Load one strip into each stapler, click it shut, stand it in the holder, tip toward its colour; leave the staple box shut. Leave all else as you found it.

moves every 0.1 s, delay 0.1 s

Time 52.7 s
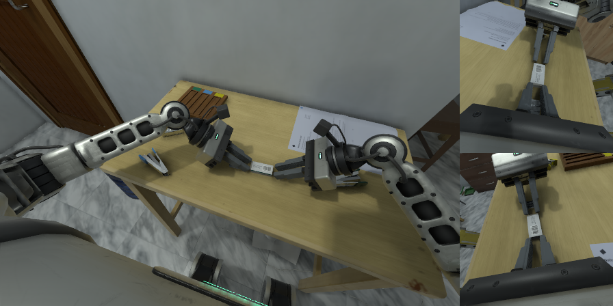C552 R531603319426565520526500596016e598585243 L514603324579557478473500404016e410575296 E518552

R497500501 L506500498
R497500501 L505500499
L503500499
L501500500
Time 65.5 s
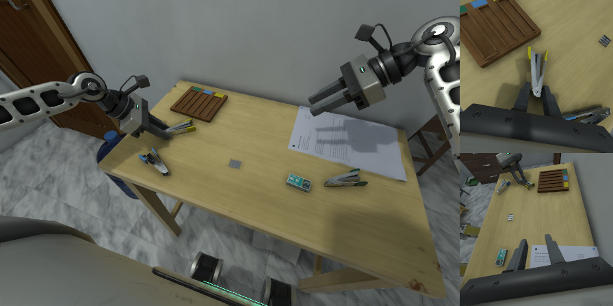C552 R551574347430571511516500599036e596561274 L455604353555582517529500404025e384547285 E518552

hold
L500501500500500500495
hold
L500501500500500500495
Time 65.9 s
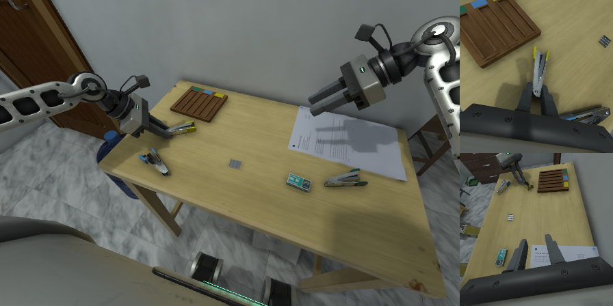C552 R551574347430571511516500599036e596561274 L455604353555582517529500404017e384547285 E518552

hold
L500501500500500500495
hold
hold
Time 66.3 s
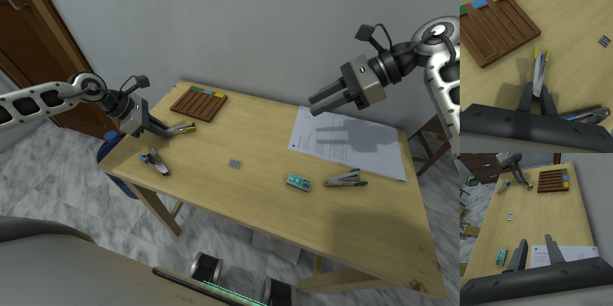C552 R551574347430571511516500599036e596561274 L455604353555582517529500404016e384547285 E518552

R491504497491505502497 L501491500
R481507493481509505500 L503482500501501500500
R477508491478510506500 L514480500507505498500
R478508491478511505500 L527484497513509496500
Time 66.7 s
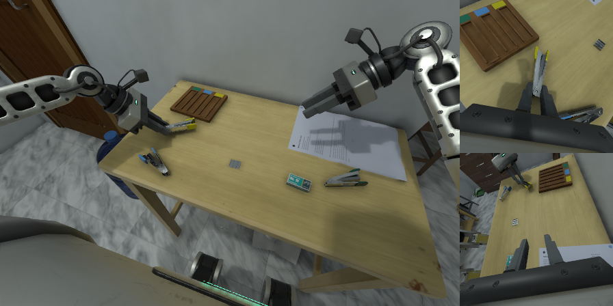C552 R545576345428569505524519595033e595562275 L456599353556581517527502404016e384545285 E518552

R478508491477511505500 L544488495520514493500
R478507491477510506500 L555491493525517491500
R478507492478510506500 L561493492528519490500
R478507492479510505500 L562492491529520490500
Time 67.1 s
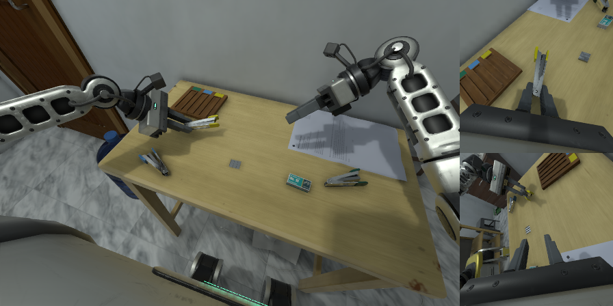C552 R536579341422562494535552578033e590565276 L476594350568567528507532405016e385550286 E518552

R479508495484508504500 L563492490529520490500
R481508498490505502500 L558492491527518491500
R482508500495502501500e488507502 L536495494517511494500
R484507502e488506502 L512498498506504498500
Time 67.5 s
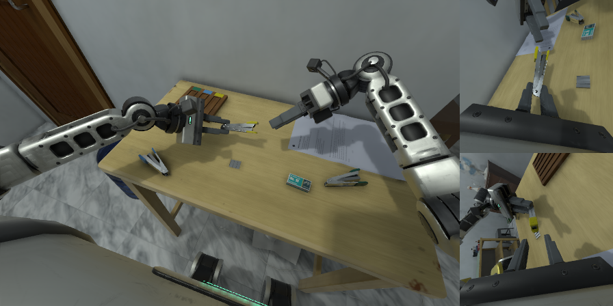C552 R527583339418557489540569561033e586568276 L502591347584545529490567426016e395567289 E518552

R490504501
hold
R500500500
hold
R499501501
R491505501500501500500
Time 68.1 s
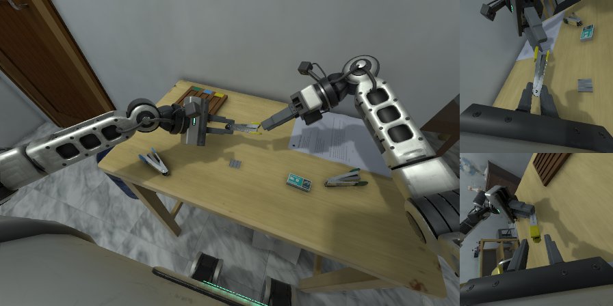C552 R523584339418556489540569561033e582570277 L503590347585544529489569428016e397569289 E518552

R483509501500502501500
R487507500
R496502500500501500500
R500500500
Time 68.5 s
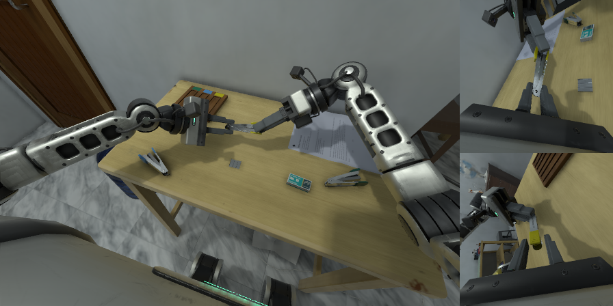C552 R518587340417556490540569560033e580572276 L503591347585544529489569428016e397568289 E518552

hold
R500500500500500500482
hold
hold
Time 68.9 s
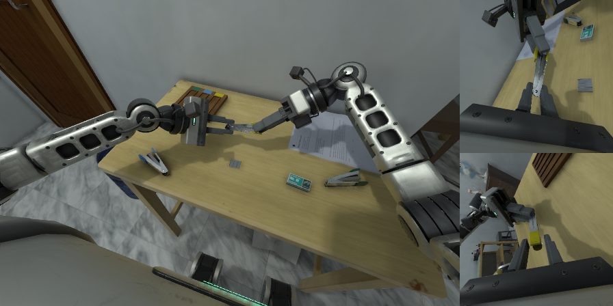C552 R518587340418556491540569560019e580572276 L503591347585544529489569428016e397569289 E518552

hold
R500500500500500500494
hold
hold
L500500500500500500516
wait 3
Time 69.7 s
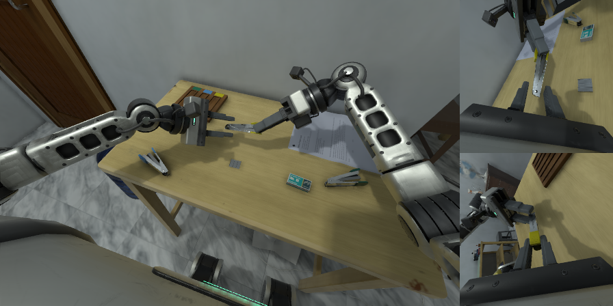C552 R518587340418556491541569560018e580572276 L503590347585544529489569428032e397569289 E518552

L494498498
L485493495
R500504500507497500500 L484490493498500500500
R501511502520493499500 L490492494495500502500
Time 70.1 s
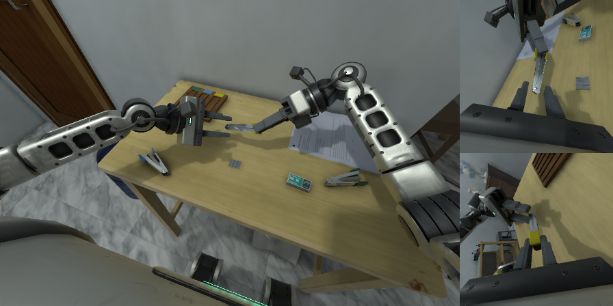C552 R518587340418556491541569560018e580572276 L500589346585544529489568428032e394566288 E518552

R502517503529490499500 L502496496490499504500
R502518503531488499500 L514499497485499505500
R502517502530488498500 L522502498482499506500
R501516502530489498500 L524502498480499507500
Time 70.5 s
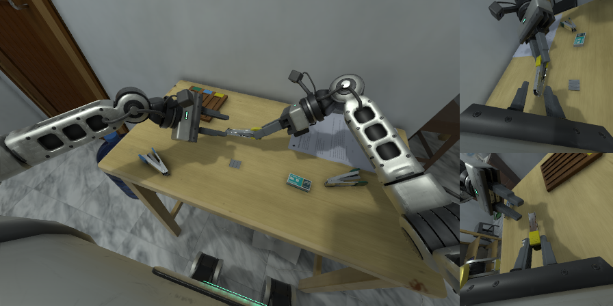C552 R519593341419559501531541586018e582575272 L500587343582552523487557419032e395564291 E518552

R501515502526491499500 L524502497480499507500
R501514502519493500500 L524502497480499507500
R500512501512496500500 L524502498481499507500
R500510501 L524501498481499506500
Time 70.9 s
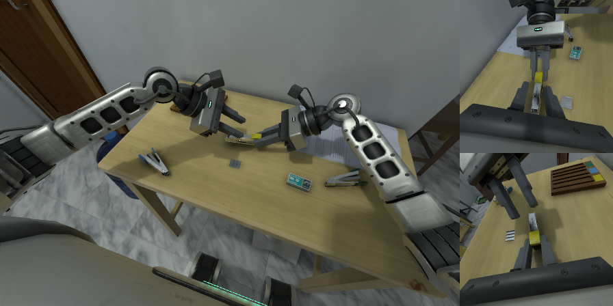C552 R519600342419558512518504598018e584580267 L511588342576565506484528405032e409569302 E518552

R500507500 L521503497483500505500
R500503500 L515508498488500504500
R499502500500500500510 L508514499493500503500
R498502500500499500504 L503519500
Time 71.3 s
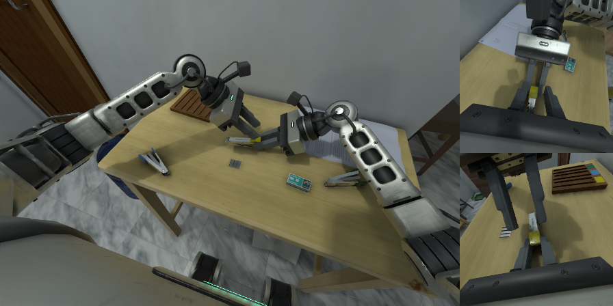C552 R519602342419557514517500599018e583581266 L520590341570570490483502401032e422570310 E518552

R497500500 L501516500
L500508500
hold
hold
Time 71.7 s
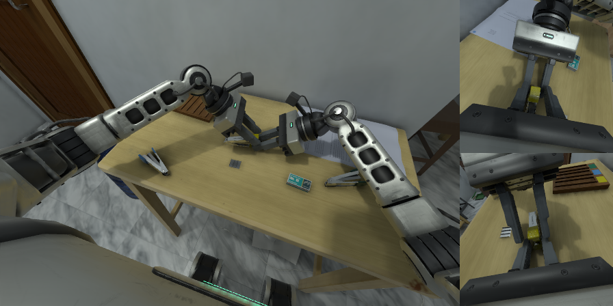C552 R518603342419557513516500599022e583581266 L521596341570571488483500401032e423571309 E518552

hold
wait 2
R500500500500500500492 L500500500500499500495
hold
L500500500500500500495
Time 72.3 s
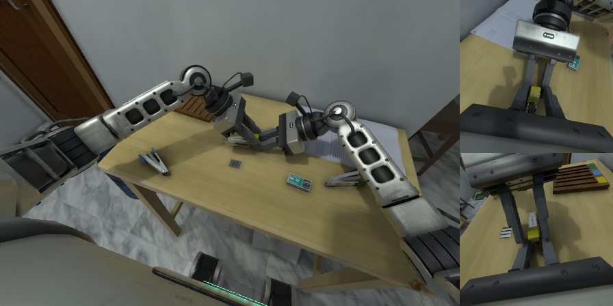C552 R518603342419557513516500599018e583581266 L521596341570571488484500401027e423571309 E518552

hold
R500500500500500500495 L500500500500500500495
hold
L500500500500500500496
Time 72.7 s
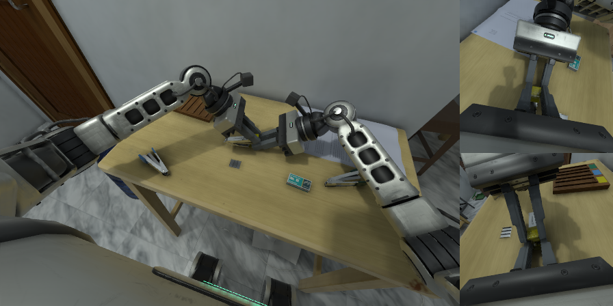C552 R518603342419557513516500599018e583581266 L521596341570571489484500401019e423571309 E518552

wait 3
L499497500
L498494500
L495490501500500499500
L494488501
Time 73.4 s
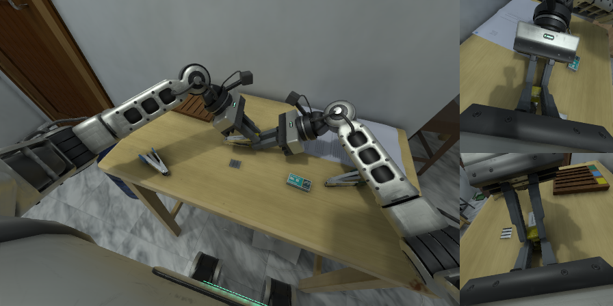C552 R518602342419557513516500599018e583581266 L520594342570570489484500401018e423571309 E518552

L495492501
L498497500500500500500
hold
hold
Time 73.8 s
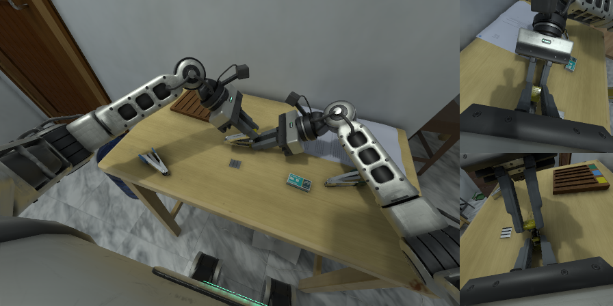C552 R518603342419557513516500599018e583581266 L519592342571570489484500401018e421570309 E518552

L492491501500500499509
L483483503499500498500
L476481505499500498500
L472483505499500498509
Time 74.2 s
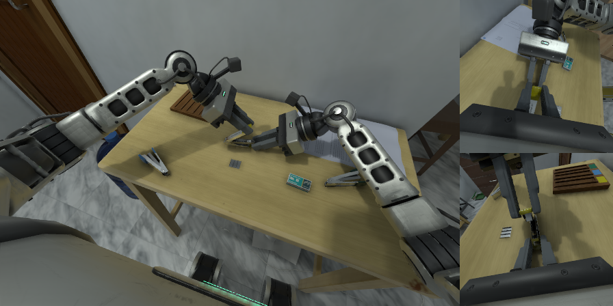C552 R518603342419557513516500599018e583581266 L514587343572568488484500401019e418569309 E518552

L468488505500500498500
L466494505500500497500
L465501506499501497500
L465507506499500498500
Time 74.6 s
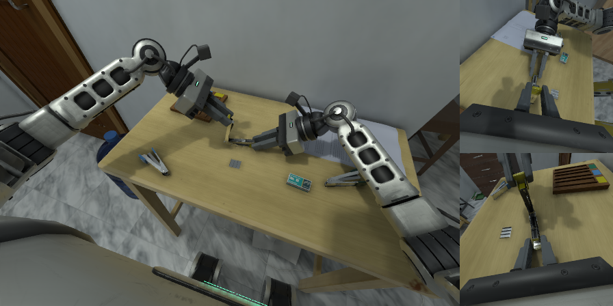C552 R518603342419557513516500599018e583581266 L500582345576564488484500401019e408565305 E518552

L468514506499500498500
L472519505499500497500
L477523504499500498500
L482525503500500498500
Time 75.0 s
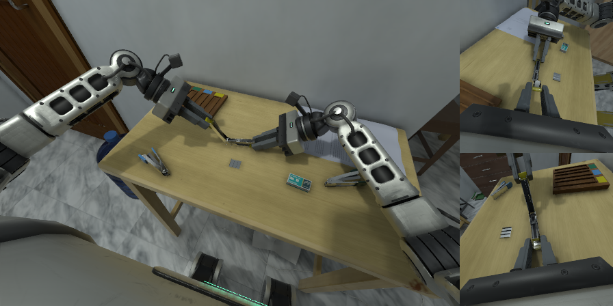C552 R518603342419557513516500599018e583581266 L486589347578561487484500401019e400564298 E518552

L488523502500500498500
L493519501
L497511500
hold
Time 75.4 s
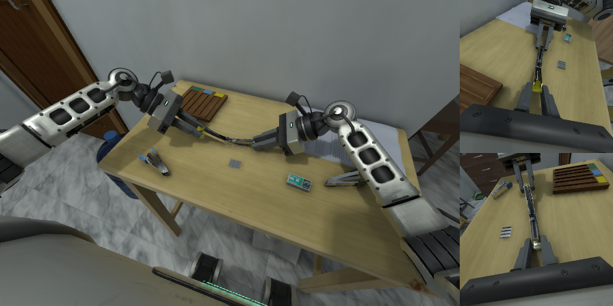C552 R518603342419557513516500599018e583581266 L481597348580559487484500401019e399566294 E518552

hold
hold
L501500500500500500514
hold
hold
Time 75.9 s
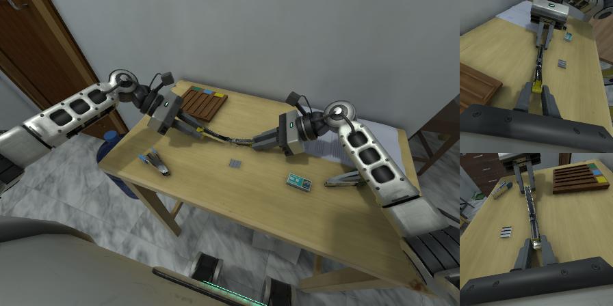C552 R518603342419557513516500599018e583581266 L481598348579559487484500401033e399566294 E518552

L500500500
L500496500
L500489500
L503486496500501501500
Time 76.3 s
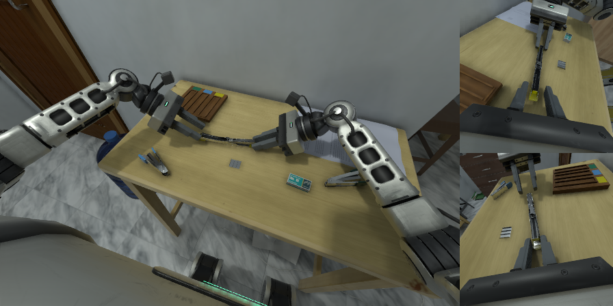C552 R518603342419557513516500599018e583581266 L481597348579559487484500401033e399566294 E518552

L510490489501502504500
L519497479502503508500
L528503470502504512500
L534507463503505514500
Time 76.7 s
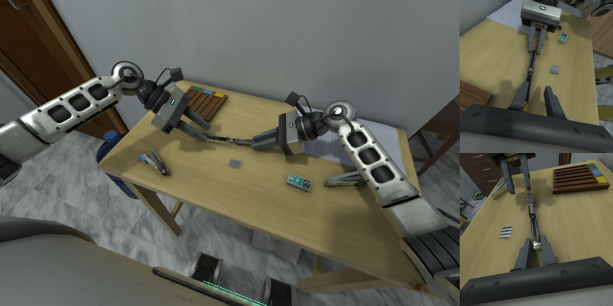C552 R518603342419557513516500599018e583581266 L487594341573566485480500402033e398564296 E518552

L537509461503505515500
L528507470503504512500
L513502486
L502500497
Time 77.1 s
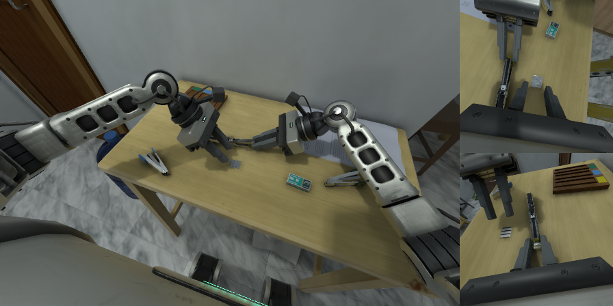C552 R518603342419557513516500599018e583581266 L501597327558580484474500403033e406566302 E518552

hold
hold
R500500500500500500512 L505509499500501500500
L509518497
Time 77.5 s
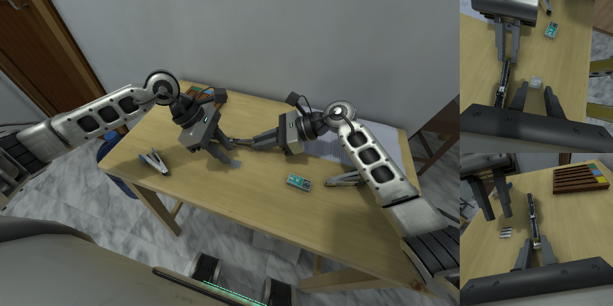C552 R518603342419557513516500599019e583581266 L501597327558580484474500403033e406566302 E518552

L507517497499501501500
L503511499
L501506500500500500500
hold
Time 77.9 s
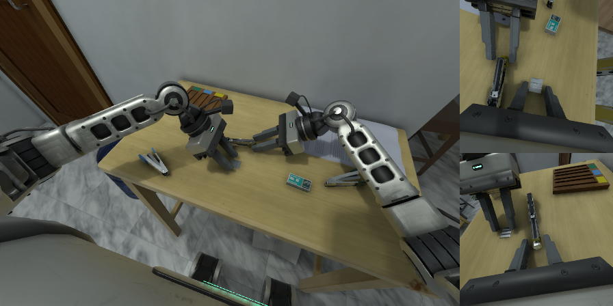C552 R518603342419557513516500599030e583581266 L503603326558580483473499404033e409569302 E518552

L500502500500500500490
hold
hold
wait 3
R505492500e501499499 L500495500
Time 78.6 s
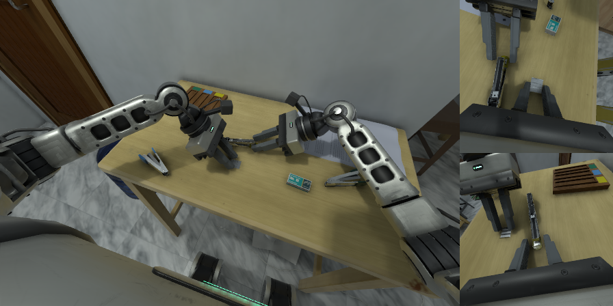C552 R518603342419557513516500599030e583581266 L504603326558580483473500404024e409569302 E518552

R509484499498501500500e504497500 L500489500501501500500e502499501
R508483500492503501500 L500487503506505500500
R504486502485506502500 L500489505511509500500
R500490505476509503500 L501490508518514500500
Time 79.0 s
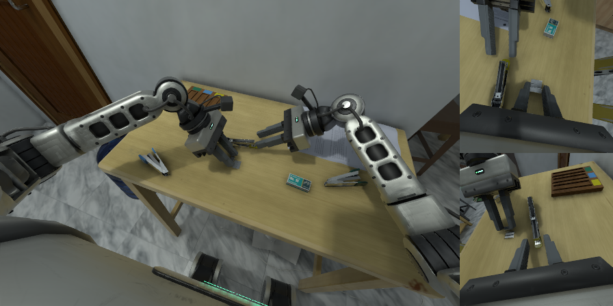C552 R521598342419557512518505598030e584580267 L503600327557580484470503405024e409569302 E518552

R496493506470511504500 L501492509524518500500
R494494507467512504500 L501493511527521500500
R495494507467512504500 L501492512527521500500
R495493507467513504500 L501491512528521500500
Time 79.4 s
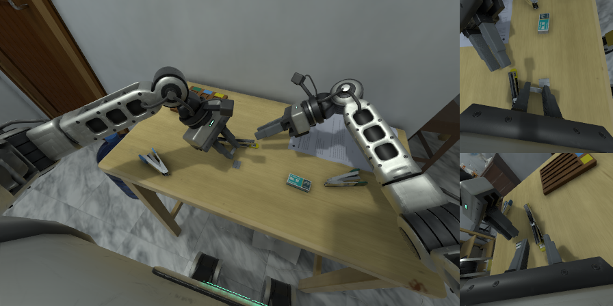C552 R520594344417556501532546583030e581574274 L504596331555584498447533422024e409566304 E518552

R494493508466513504500 L502492511528521500500
R494493508466513505500 L502492511527522500500
R495493508467513505500 L502491511527522500500
R495493509467513504500 L503491511527521499500
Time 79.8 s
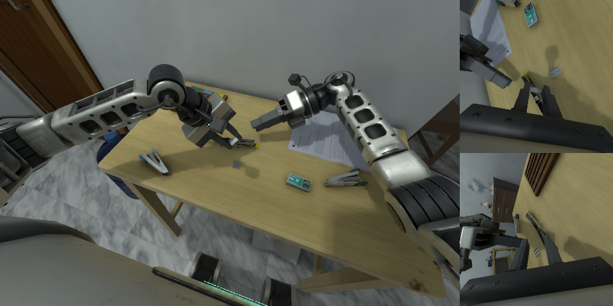C552 R517591348412547490540582542030e575568281 L505592336557581515427558463024e407564304 E518552

R494492509467512504500 L503490511527521499500
R494492509467512504500 L503490510528521500500
R494493509468512504500 L503490510528521500500
R493494505474510503500 L503491509527522500500
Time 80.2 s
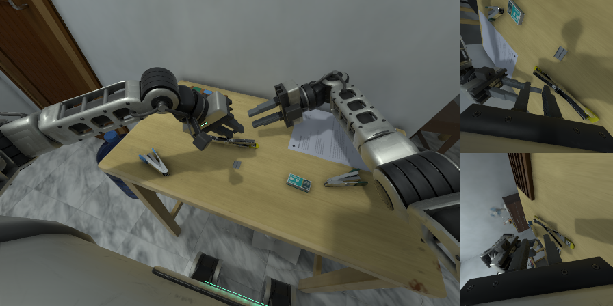C552 R515588351407535486537592488030e568560287 L506588341564572528423563514024e403561303 E518552

R492495500482507502488 L502491509525520500500
R490497494490504501500 L502494505516512500500
R489497490 L501498502
R493499493e502515491
